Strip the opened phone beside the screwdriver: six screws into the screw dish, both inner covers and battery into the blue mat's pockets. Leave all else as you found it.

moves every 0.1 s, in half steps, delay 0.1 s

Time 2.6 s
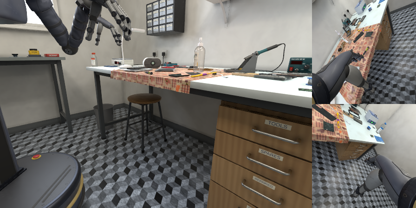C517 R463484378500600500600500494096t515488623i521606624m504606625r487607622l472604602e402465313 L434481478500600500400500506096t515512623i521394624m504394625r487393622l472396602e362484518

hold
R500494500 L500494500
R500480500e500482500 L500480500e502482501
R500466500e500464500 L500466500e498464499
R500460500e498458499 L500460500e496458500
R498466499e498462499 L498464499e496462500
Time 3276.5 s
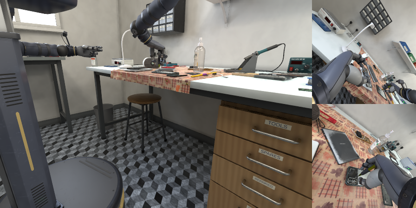C517 R503508491514599508592485537023t515529624i524566625m506566625r490540565l478539559e520435419 L403486529597500475475500403035t515478624i524428625m506428625r490460566l478461559e312483448

R499508502500550500500
R500508500497534501500
R498508499497516501500
hold
hold
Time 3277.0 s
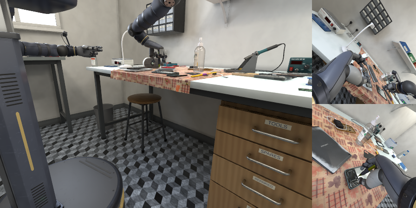C517 R502508492516599502599484499023t515528624i524566625m506566625r490540566l478539559e513440428 L403486529597500475475500403035t515478624i524428625m506428625r490460566l478461559e312483448

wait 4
Rt500504500i500495500m500496500
hold
Ri500495500m500496500
Rt500503500i500495500m500496500
Rt500503500i500495500m500496500
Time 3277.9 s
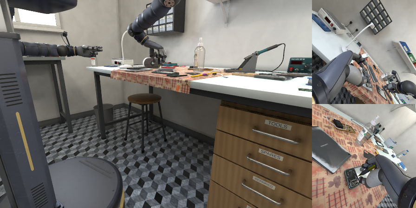C517 R502508492516599501599484498015t515532624i524562625m506563625r490540566l478539559e513440428 L403486529597500475475500403035t515478624i524428625m506428625r490460566l478461559e312483448

Ri500495500m500496501
Rt500503500i499499499m500496500
Rt500503500i499500499
Rt500499500i499497499m500499499
Rt500506498i499493499m500497498r500500499l501500499
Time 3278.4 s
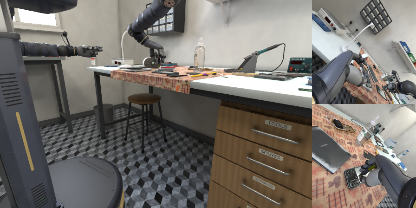C517 R502508492516599502599484498007t515536624i524559625m506558625r490540566l478539559e513440428 L403486529597500475475500403035t515478624i524428625m506428625r490460566l478461559e312483448

Rt501513496i498490498m500493497r500500497l501500497
Rt502516494i498489496m500492496
Rr500500497
Rt502515494i498488496m499492497r500500497l501501498
R501508498l501501498
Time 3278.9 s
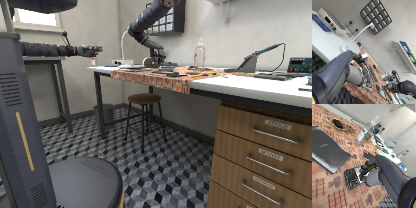C517 R502508492516599502599484498004t515538623i524557626m507556624r490540563l479539557e513440428 L403486529597500475475500403035t515478624i524428625m506428625r490460566l478461559e312483448

R501512498r500500497l501501498
R499514497t502515494m500494497r500500497l500500498
R499514497
R502514497499498502500t502515495m500496498r500501497l500500498
R502516497499496502500
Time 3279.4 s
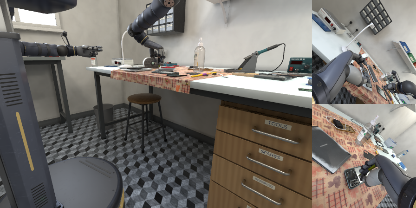C517 R502508492516599502599484498002t515538623i525556626m506554624r490540559l479540553e513440428 L403486529597500475475500403035t515478624i524428625m506428625r490460566l478461559e312483448

R499516497499492502500
R500516496499488502500t502513495i497490496m500497498r500501499l500501499
R500516496499482502500t502512496i497491496m500497499
R500516496497480501500t502511496r500501499
R502516497497478501500i497490496r499501499l500501499
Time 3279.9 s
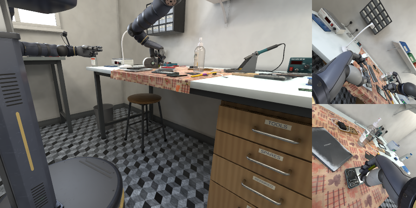C517 R502508492516599504598484508002t515538623i524556626m506554624r490542557l478541551e514439426 L403486529597500475475500403035t515478624i524428625m506428625r490460566l478461559e312483448

R503516495499478502500t502513495i497489496m500496498
R502516494499478502500t502514495i498488496e514492483
R502516494497476501500t502515494i498488495r500501500e514486485
R502516497497476501500t502516494i497487495m500495498e514490483
R502514497497478501500t502515494
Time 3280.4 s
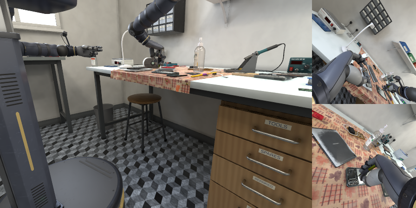C517 R502508491515599507595484528002t515538623i525556626m506554624r490543556l478542551e518436422 L403486529597500475475500403035t515478624i524428625m506428625r490460566l478461559e312483448

R502514494499478502500t502515495
R502516494499478502500
R503516495496478502500
R500516496496476502500t502513496i497489496m500497499
R500516496497476501500t502512496m500498499
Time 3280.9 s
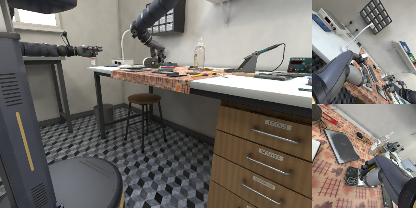C517 R503508491513599510587484547002t515538624i524556626m506553624r490543556l478542551e521433417 L403486529597500475475500403035t515478624i524428625m506428625r490460566l478461559e312483448

R502516494497478501500t502510496i498489496
R503516495499478502500t502509497i498490496m500498499
R503516495499478502500t501508497m500499499e509490482
R503516495497478501500t502510497i497489496m500498499
R502516497497476501500t502512496m500497499
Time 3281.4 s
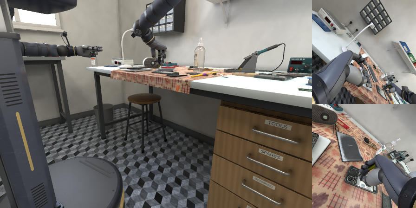C517 R503508491511599512575483564003t515538624i524556626m506554624r490543556l478542551e524431411 L403486529597500475475500403035t515478624i524428625m506428625r490460566l478461559e312483448

R503516495497476501500t502514495i497487496m500496499
R503516495497478501500i497487495
R503516495497478501500i497488495
R503516495497478501500t502511496i497489496m500498499
R503516495499478502500t502510497i497490496m500499499
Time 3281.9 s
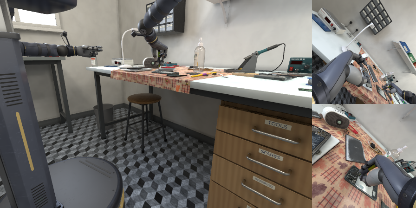C517 R503508491509599514559483579002t515538624i524556626m506554625r490543556l478542551e527428406 L403486529597500475475500403035t515478624i524428625m506428625r490460566l478461559e312483448

R503516495498478503500t502509497
R503516495497478501500e505488489
R503516495497478501500
R502514497497478501500t502511496i497488495
R502514497497478501500t502512496m500497499
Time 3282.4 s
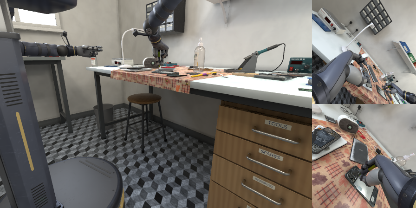C517 R503508491505599516541483589003t515538624i524556626m506554624r490543556l478542551e528425401 L403486529597500475475500403035t515478624i524428625m506428625r490460566l478461559e312483448

R505514496497478501500
R505512496497480501500t502513495i497488495
R502512497497486501500i497487495
R502510497497490501500
hold
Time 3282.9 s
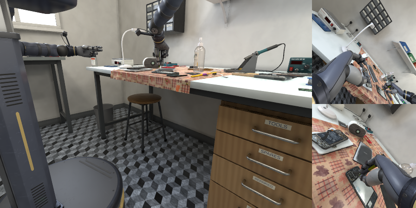C517 R503508491503599516524484596002t515538623i524556626m505554624r490543556l478542551e529422399 L403486529597500475475500403035t515478624i524428625m506428625r490460566l478461559e312483448

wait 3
R501510498
R501508498
R501506498
R501504498
R501502498
R501500498500500500500
hold
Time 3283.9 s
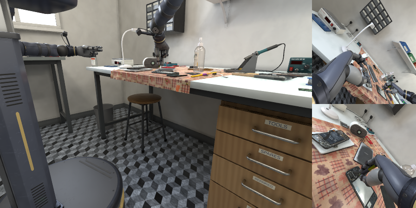C517 R503508491502599515522485596002t515538623i524556626m505554625r490543556l478542551e529421399 L403486529597500475475500403035t515478624i524428625m506428625r490460566l478461559e312483448

hold
hold
Rt503512496
hold
hold
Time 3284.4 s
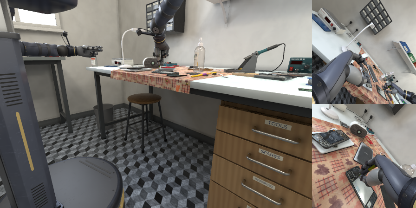C517 R503508491502599515522485596002t515537623i524556626m505554625r490543556l478542551e529421399 L403486529597500475475500403035t515478624i524428625m506428625r490460566l478461559e312483448

hold
Rm501498499
hold
Rm501499499
Rt502512496i497488495
Rt502511497m500499500
hold
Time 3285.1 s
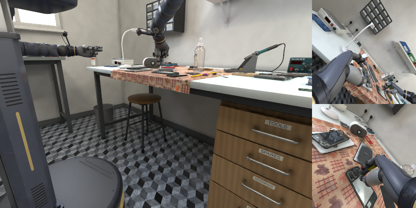C517 R503508491502599515522485596003t515537624i524556626m506554625r490543556l478542551e529421399 L403486529597500475475500403035t515478624i524428625m506428625r490460566l478461559e312483448

hold
R500496500t503510497i498489496
R500494500t503508497i498490496m500500499
R500494500t502507498i498492497m500501500
R500498500t502505498
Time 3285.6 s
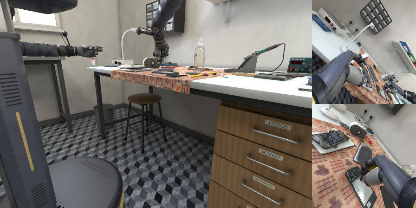C517 R503507491502599515522485596003t515537624i525556626m506555625r490543556l478542551e529421399 L403486529597500475475500403035t515478624i524428625m506428625r490460566l478461559e312483448

R501500503t502507498m500499500l500500501
Rt502508498i497491497
Rt502510497m500497499
R499500502l501500500
R500504500t502508497m500498499
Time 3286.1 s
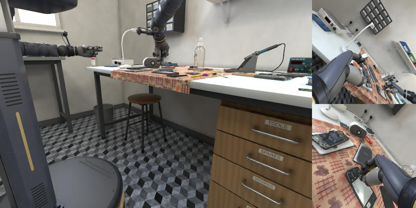C517 R503507491502599515522485596003t515537624i524556626m506555625r490543556l478542551e529421399 L403486529597500475475500403035t515478624i524428625m506428625r490460566l478461559e312483448

R500506500t502507498i498491497m500499500
R500504500t502505499i498492497
hold
Ri498493497m501500499
Rt501504499i499494498r500499501l500499501
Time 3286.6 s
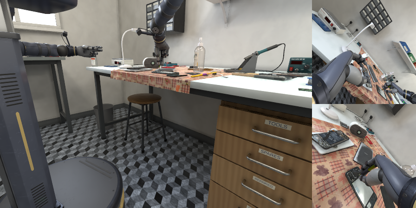C517 R503507491502599515522485596003t515536624i524556626m506554625r490543556l478542551e529421399 L403486529597500475475500403035t515478624i524428625m506428625r490460566l478461559e312483448

Rt501503499i499495498m500501500r500499502l500499502
Rr500499503
Rt501504499l501499502
Rt501507498i498493498m500498499l501500501
Rt501508497r500500499l501500499
Ri498492497r500501498l500501498
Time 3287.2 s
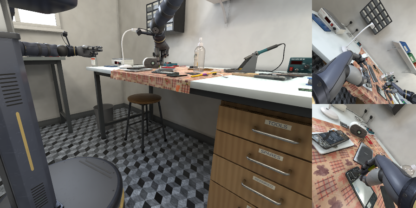C517 R503507491502599515522485596004t515537624i524556626m506555625r490542559l479541554e529421399 L403486529597500475475500403035t515478624i524428625m506428625r490460566l478461559e312483448

Ri498493497r500501497
hold
Rt502511497i498492497m500497499l500500499
Rt502513496i497490496m500495498
Rt502514495
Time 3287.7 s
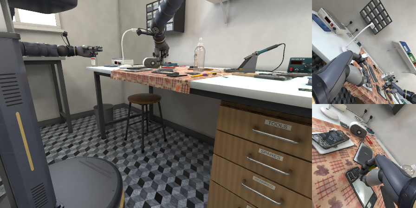C517 R503508491502599515522485596003t515537624i524555626m506555625r490543556l478541551e529421399 L403486529597500475475500403035t515478624i524428625m506428625r490460566l478461559e312483448

R500498500t502513496
R500494500t502511496m500496498
R500494500t502510497i498490497m500497499
R498496499t502509497i498491497
hold
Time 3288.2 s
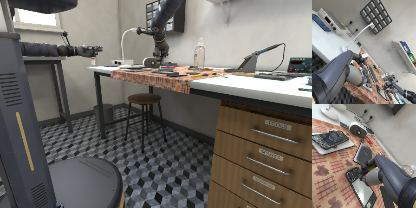C517 R503507491502599515522485596003t516537624i524556626m506555625r490543556l478541551e529421399 L403486529597500475475500403035t515478624i524428625m506428625r490460566l478461559e312483448

R500500500t501507498i498492497m501498499
R500504500t501506498i498493497m501499499
R500506500t501505499
R500504500t501504499i499494498m500499500r500500501l501500501
Rt501506499
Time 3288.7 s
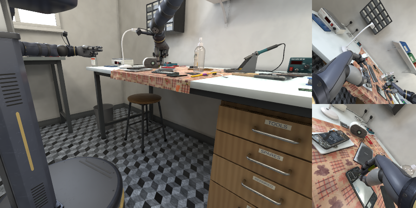C517 R503507491502599515522485596004t515536624i524556626m506555625r490543556l478541551e529422399 L403486529597500475475500403035t515478624i524428625m506428625r490460566l478461559e312483448

Rt501506498
Rt501505499
Rt501503499i498495498r500499501l500500501
Rt500502499m500499499r500499502l500499502
Ri499496499r500499503l500499503
Rt500502500r500499503
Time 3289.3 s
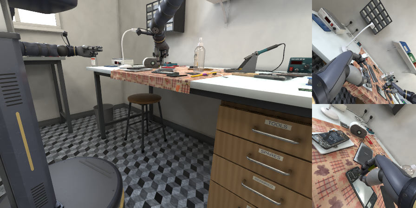C517 R503507491502599515522485596004t515536624i524555626m506555625r490542558l478541553e529422399 L403486529597500475475500403035t515478624i524428625m506428625r490460566l478461559e312483448

Rt501505499
Ri498495498r499500500l501500500
Rt501504499i498496498r500500499
hold
Rt501503499
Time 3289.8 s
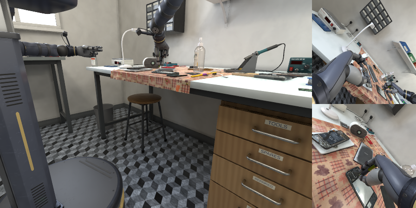C517 R503507491502599515522485596004t515536624i524555626m506555625r490541561l479540555e529422399 L403486529597500475475500403035t515478624i524428625m506428625r490460566l478461559e312483448

Rt501504499
hold
R500498500
R500494500
hold
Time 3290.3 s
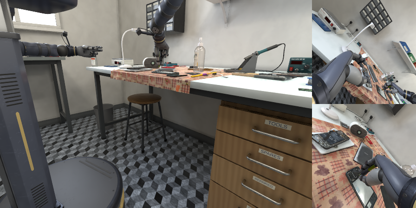C517 R503507491502599515522485596004t516536624i524556626m506555625r490541560l479540555e529422399 L403486529597500475475500403035t515478624i524428625m506428625r490460566l478461559e312483448

R501496503
hold
R500500500
R500504500e500498504
R500506500e500498504
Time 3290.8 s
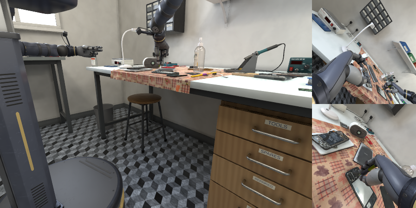C517 R503507491502599515522485596004t516537624i524556626m506555625r490541560l479540555e529421399 L403486529597500475475500403035t515478624i524428625m506428625r490460566l478461559e312483448

R500504500
hold
Ri499494499
Rt501505498i498494498
Rt501506498r500501499l500500499
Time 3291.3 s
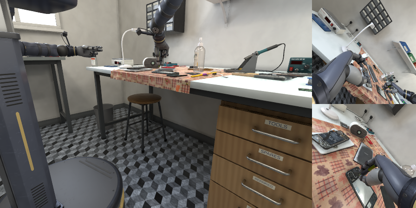C517 R503507491502599515522485596004t516536624i525555626m506555625r490541560l479540555e529421400 L403486529597500475475500403035t515478624i524428625m506428625r490460566l478461559e312483448

Rt501504499i498495498
Rt501506498
Rt501508497i498493497m500498499r499500499
Rr499500498l500501499
Rt501509497r500501498l500501498
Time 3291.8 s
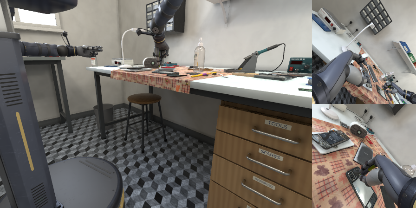C517 R503508491502599515522485596004t516537624i524555626m506555625r490542559l479540554e529421400 L403486529597500475475500403035t515478624i524428625m506428625r490460566l478461559e312483448

Rt501512496i498491497m500496498r500501498
Rt502516495i498489497m500494498r500501498
Ri498489496
Rt502514495i497490496m500495498l500501499
Rt501510497i497492497m500497498
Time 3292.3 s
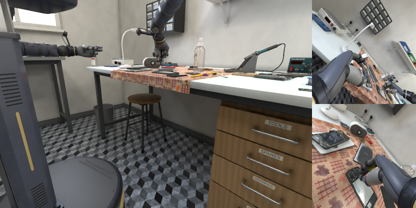C517 R503508491502599515522485596002t515537624i525554626m506555625r490543556l478541552e529421400 L403486529597500475475500403035t515478624i524428625m506428625r490460566l478461559e312483448

Rt501507498i498494498m500498499
Rt501505499i498494498m500499500
Rt501504499i498495498r500500501l501499501
Rm500499499r500499502l501499502
Rt501503499i499496498r500499503
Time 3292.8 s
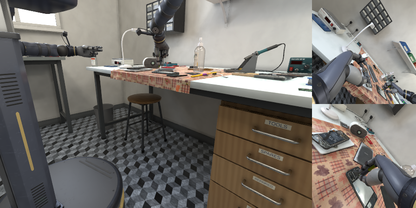C517 R503507491502599515522485596004t515536624i524555626m506555626r490543557l478542551e529421400 L403486529597500475475500403035t515478624i524428625m506428625r490460566l478461559e312483448

R500498500t500502499m500500499r500499503l501499503
R500496500i499496499r500499503
R500494500t501505499m500499500l500499502
Rt501510497i498493498m500497499r500500499
Rt502512496i498492497m500495498r500501498l500501498
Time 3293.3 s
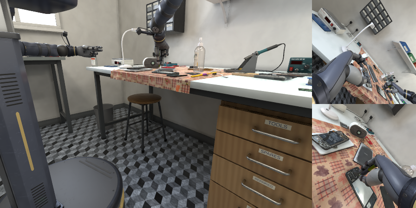C517 R503507491502599515522485596004t515536624i524556626m506555625r490541561l479540555e529421400 L403486529597500475475500403035t515478624i524428625m506428625r490460566l478461559e312483448

Rt501509497m500496498r500501497
R500502500t501507498i498493497
R500506500t501505499i498494498m500498499r500501498l500501498
R500506500i498495498l500500499
hold
Rt501505498r500499501l501499501
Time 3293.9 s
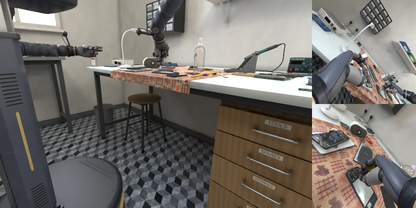C517 R503508491502599515522485596004t516537624i524555626m506555625r490543557l478542552e529421400 L403486529597500475475500403035t515478624i524428625m506428625r490460566l478461559e312483448

Rt501503499m500499500r500499502
Ri499495499l501499502
Rt501506498i499495498r500500502
Rt501507498i498494498m500498499r499500500
Rt500505499i498495498l500501499
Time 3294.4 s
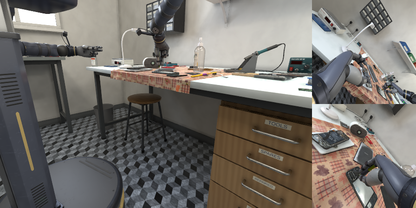C517 R503508491502599515522485596004t516536624i524555626m506555625r490542559l479540554e529421400 L403486529597500475475500403035t515478624i524428625m506428625r490460566l478461559e312483448

Rt500505499r500500499
Rt501506498
Rt501505498m500499499
Rt500504499
Rt500505498l500500501
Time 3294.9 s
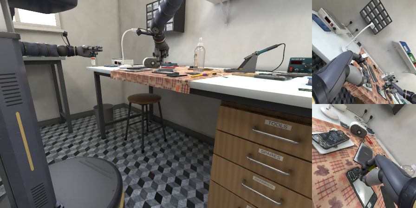C517 R503508491502599515522485596004t516536624i524556626m506555625r490542559l478541553e529421400 L403486529597500475475500403035t515478624i524428625m506428625r490460566l478461559e312483448

Rt501509498i498493498m500497499
Rt501510497i498493497r500501499l500500499
Rt501511497i498492497m500496499r500501498
Rt501508497m500497498l500501498
Rt501507498i499493498m500498499
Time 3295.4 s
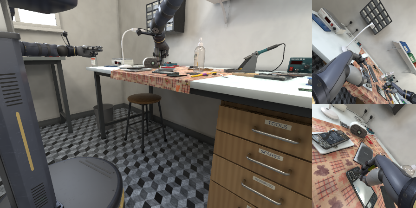C517 R503508491502599515522485596003t515537624i524555626m506555625r490543558l478541553e529421400 L403486529597500475475500403035t515478624i524428625m506428625r490460566l478461559e312483448

Rt501505498i499494498
R500498500l501500500
hold
R500496500t501507498r500500501l501499501
Rt501509498i498493498m500497499r499500500
